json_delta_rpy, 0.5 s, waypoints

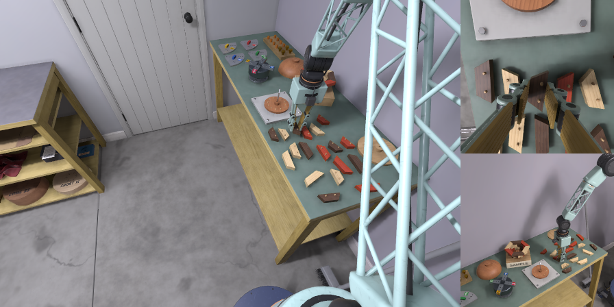R 834 -31 57, 1 -1 -100, 19 -98 1, 29. Base. Camera 56 217 795, 62 6 -79, 9 -100 0

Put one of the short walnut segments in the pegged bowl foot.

{"arm": {"position": {"x": 78.0, "y": 9.7, "z": 92.5}, "rotation": {"roll": 0.2, "pitch": 0.6, "yaw": -1.8}, "grip": 0.11}, "base": {"forward": 0.0, "left": 0.1, "turn_left": 0.0}}
